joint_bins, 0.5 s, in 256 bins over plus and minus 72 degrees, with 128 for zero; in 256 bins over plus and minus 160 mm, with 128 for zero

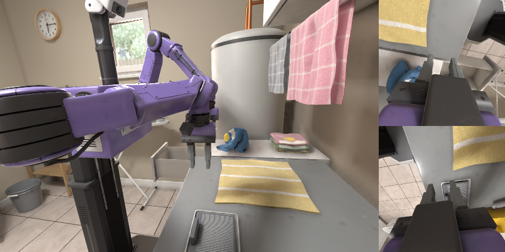R joints 99 53 87 119 -46 -111 11, 426 -165 983, 0 0 -100, 100 2 0, 36. L joints 160 -5 22 116 9 -52 -50, 422 104 984, 0 0 -100, -100 -2 0, 37. Torso joints 735. Base. Camera 508 -629 1222, -22 94 -25, 98 21 -6

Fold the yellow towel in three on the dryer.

117 112 125 109 113 138 122 97 104 120 125 107 125 132 125 102 128 128 128 128
